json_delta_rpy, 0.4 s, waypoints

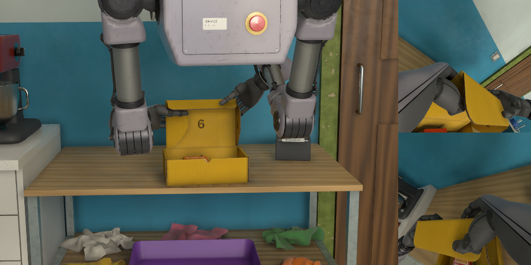R 544 -99 1036, -16 86 -49, 92 -5 -39, 53, tips 16 10 124, 23 78 125, 5 79 125, -14 80 121, -36 83 109. L 557 20 1014, -2 -100 -8, -100 1 1, 10, tips 16 -34 123, 21 -58 125, 5 -58 125, -12 -59 121, -30 -58 109. Base. Camera -1349 264 1309, 97 -15 -18, -15 -99 -1

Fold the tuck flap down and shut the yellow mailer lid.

{"right": {"position": {"x": 0.8, "y": 0.1, "z": -0.9}, "rotation": {"roll": 0.0, "pitch": -0.2, "yaw": -0.2}, "grip": 0.52, "thumb": {"thumb_x": -1.1, "thumb_y": 3.4, "thumb_z": -0.1}, "index": {"index_x": 0.0, "index_y": 0.8, "index_z": 0.0}, "middle": {"middle_x": 0.0, "middle_y": -0.3, "middle_z": -0.2}, "ring": {"ring_x": -0.1, "ring_y": 0.0, "ring_z": 0.4}, "little": {"little_x": 0.0, "little_y": -1.5, "little_z": 0.0}}, "left": {"position": {"x": 0.2, "y": 47.8, "z": -4.9}, "rotation": {"roll": -0.1, "pitch": -0.6, "yaw": -2.0}, "grip": 0.34, "thumb": {"thumb_x": -0.7, "thumb_y": 13.7, "thumb_z": 1.3}, "index": {"index_x": 1.2, "index_y": -12.8, "index_z": 0.0}, "middle": {"middle_x": 0.0, "middle_y": -12.6, "middle_z": 0.0}, "ring": {"ring_x": -1.1, "ring_y": -11.9, "ring_z": 0.5}, "little": {"little_x": -1.8, "little_y": -10.5, "little_z": 0.0}}, "base": {"forward": 0.2, "left": 0.1, "turn_left": 0.0}}
